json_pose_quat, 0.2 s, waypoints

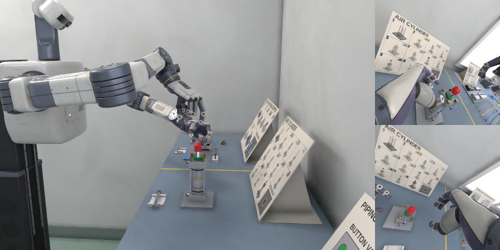R 540 -48 301, 0 0 -100, 96 -28 0, 40, tips 15 19 125, 24 74 125, 6 74 125, -10 40 66, -22 39 60. L 561 96 206, -1 -95 -30, -100 1 0, 16, tips 15 -25 124, 15 -68 125, 6 -43 74, -10 -40 66, -22 -39 60. Base. Camera 644 -1139 517, -10 97 -20, 99 10 -1
{"right": {"position": [0.540, -0.048, 0.301], "rotation": [0.001, 0.798, 0.602, -0.002], "gripper": 0.040, "thumb": [0.015, 0.019, 0.125], "index": [0.024, 0.074, 0.125], "middle": [0.006, 0.074, 0.125], "ring": [-0.010, 0.040, 0.066], "little": [-0.022, 0.039, 0.060]}, "left": {"position": [0.561, 0.096, 0.206], "rotation": [0.419, 0.567, -0.574, 0.416], "gripper": 0.016, "thumb": [0.015, -0.025, 0.124], "index": [0.015, -0.068, 0.125], "middle": [0.006, -0.043, 0.074], "ring": [-0.010, -0.040, 0.066], "little": [-0.022, -0.039, 0.060]}, "base": [0.000, 0.000, 0.000]}

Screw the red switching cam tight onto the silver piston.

{"done": true}
